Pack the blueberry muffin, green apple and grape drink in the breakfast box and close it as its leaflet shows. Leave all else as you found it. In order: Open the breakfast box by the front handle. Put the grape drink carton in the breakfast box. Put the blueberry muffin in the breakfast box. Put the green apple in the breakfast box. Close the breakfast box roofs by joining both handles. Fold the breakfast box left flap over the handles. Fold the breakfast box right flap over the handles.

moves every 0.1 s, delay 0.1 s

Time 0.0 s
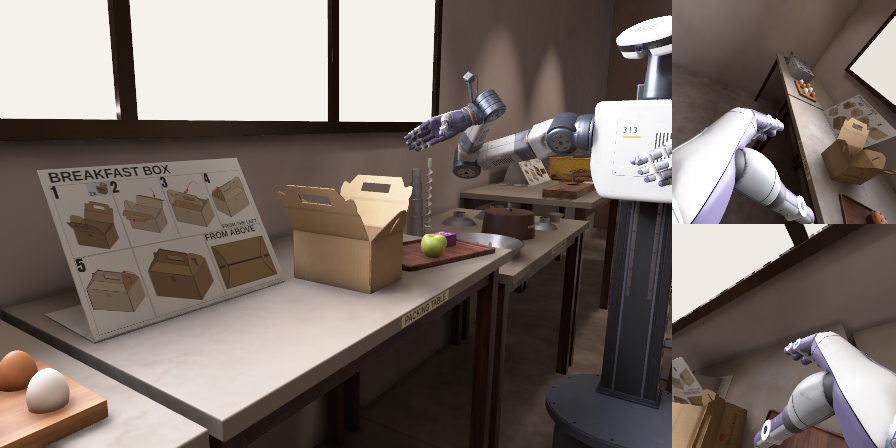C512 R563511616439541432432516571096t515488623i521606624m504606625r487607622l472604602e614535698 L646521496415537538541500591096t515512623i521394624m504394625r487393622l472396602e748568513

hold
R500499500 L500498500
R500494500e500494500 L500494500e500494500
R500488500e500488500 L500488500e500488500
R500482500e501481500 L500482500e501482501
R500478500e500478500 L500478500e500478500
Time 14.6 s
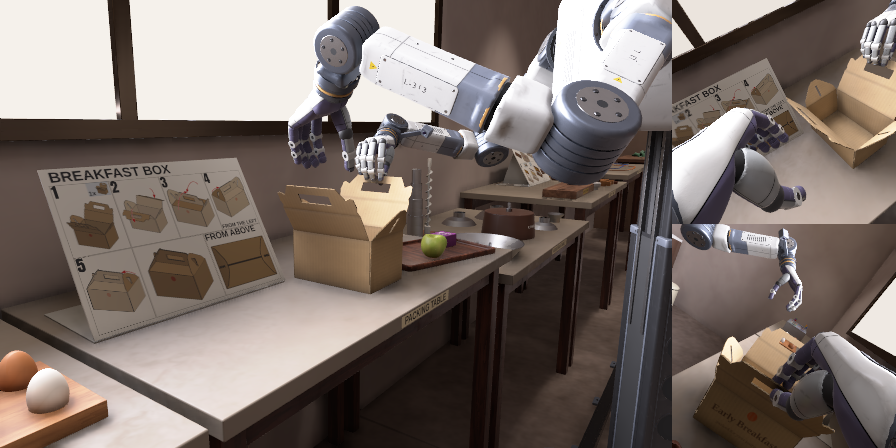C512 R526534553488584447463446424003t515536625i521552626m504555626r488555622l473557609e612519629 L499518466520594529567508426059t515490625i521416626m504416625r488415622l473413609e575506406

R505500496500505500500t500506498i500496499m500499499r500494500l500494500
R509501491500510500500t501512495i499492497m500499498
R514501485500515500500t502517494i499490496m500499498
R516500481500519500500t501515494i499489496r501497498
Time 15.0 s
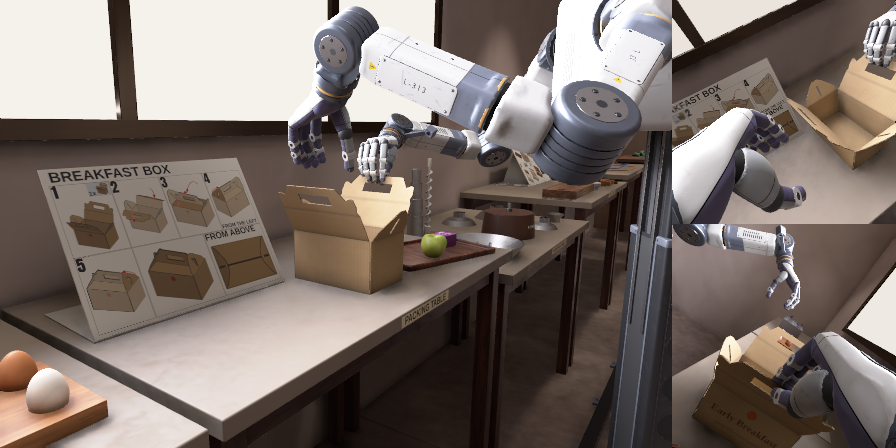C512 R528534550484584448456447428000t515538624i521551626m504552624r487549622l473551609e617519631 L499518466520594529567508426059t515490625i521416626m504416625r488415622l473413609e575506406

R516500479500520501500t501515494m500498499r501495498l500499500
R515500477500519501500
R513500475500519500500i498489495r500497498
R511499475500520500500r500497498 L500500500
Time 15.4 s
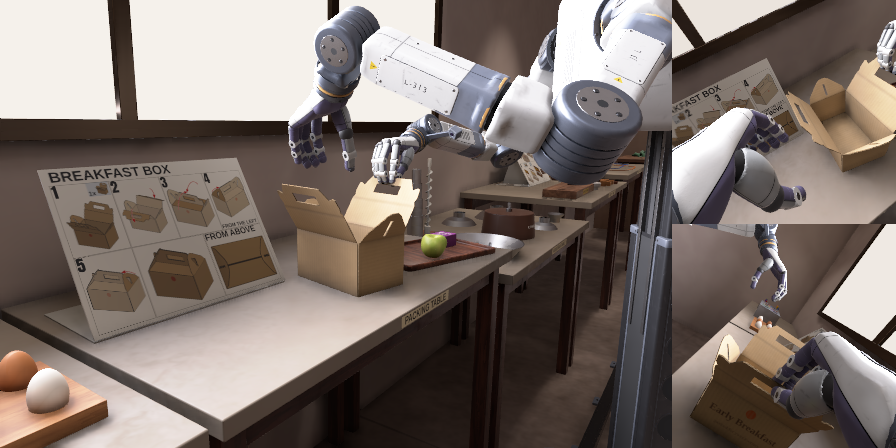C512 R534534542470584454440446441000t516539624i522551626m504551624r488548622l473549609e625524628 L499518466520594529567508426059t515490625i521416626m504416625r488415622l473413609e575506406

R510499476500521500500
R509500476500521501500
R507501476501521500500
R505501475501521500500e525529424
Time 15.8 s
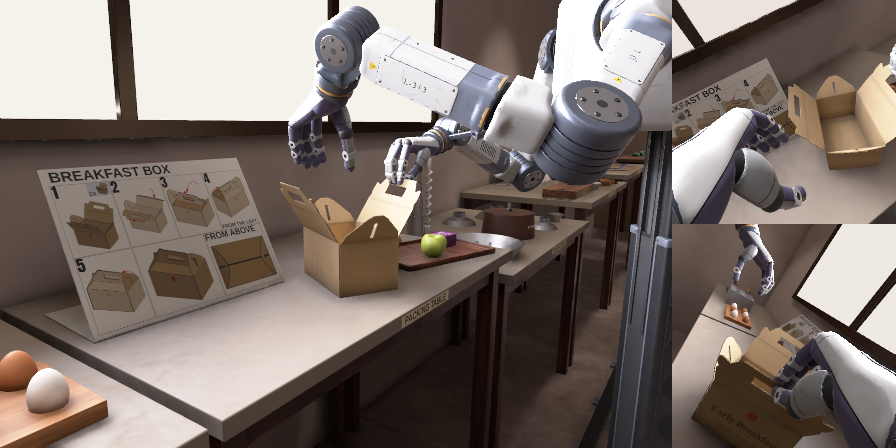C512 R537534532459583463426446461000t515539624i520551625m504551623r487548622l473549609e636540602 L499518466520594529567508426059t515490625i521416626m504416625r488415622l473413609e575506406

R503500474501521500500e521519427
R502500474501520500500e518511434
R501500476501519500500e514505442
R501500478501517500500e509502452
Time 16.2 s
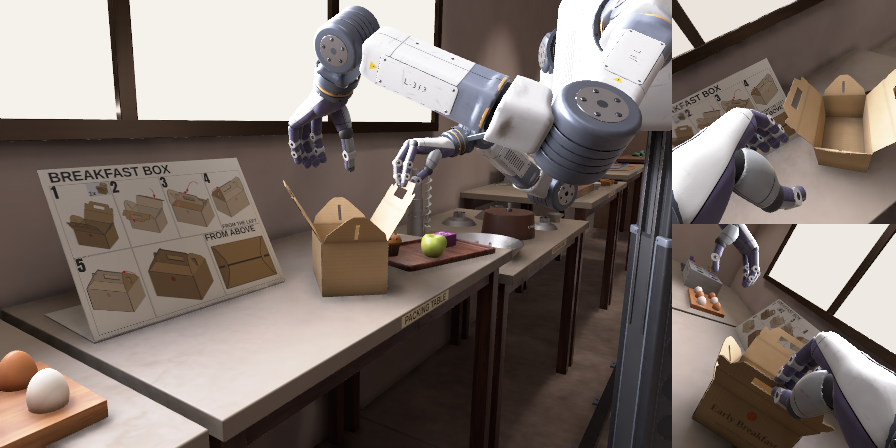C512 R538534523451584476417447482000t515539624i520551625m504551623r487548621l473549609e644546576 L499518465520594529567508426059t515490625i521416626m504416625r488415622l473413609e575506406

R500499481501514501500e503500465
R499499485501511501500e498500477
R499500492500507501500e497500489
R499500497500503500500e498500496
